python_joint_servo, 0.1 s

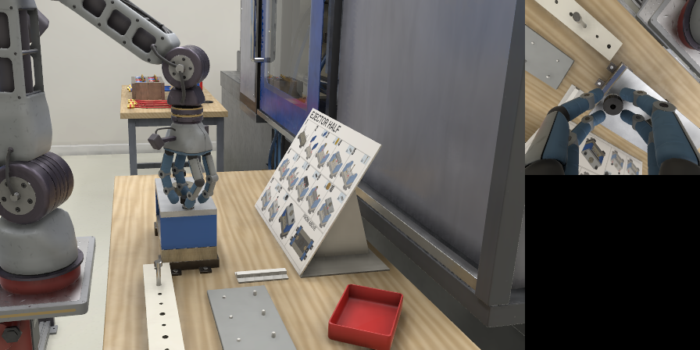R joints 20 -7 131 0 56 -149, 611 -109 1001, 0 0 -100, -64 77 0, 22, tips 19 -20 147, 18 19 147, -18 19 147, -18 -19 146. Torso joints 322. Base. Camera 504 -1166 1353, 23 93 -28, 97 -23 2
arm.servo_j([0.345, -0.128, 2.288, -0.002, 0.981, -2.604])
arm.gripper.move(0.022)
arm.move_thumb(0.019, -0.020, 0.147)
arm.move_index(0.018, 0.019, 0.147)
arm.move_middle(-0.018, 0.019, 0.147)
arm.move_ring(-0.018, -0.019, 0.146)
torso.move(0.322)
base.move(0.000, 0.000, 0.000)

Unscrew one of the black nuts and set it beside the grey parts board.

arm.servo_j([0.349, -0.131, 2.291, 0.004, 0.975, -2.052])
arm.move_thumb(0.018, -0.019, 0.147)
arm.move_index(0.018, 0.020, 0.147)
arm.move_middle(-0.018, 0.019, 0.146)
arm.move_ring(-0.018, -0.019, 0.147)
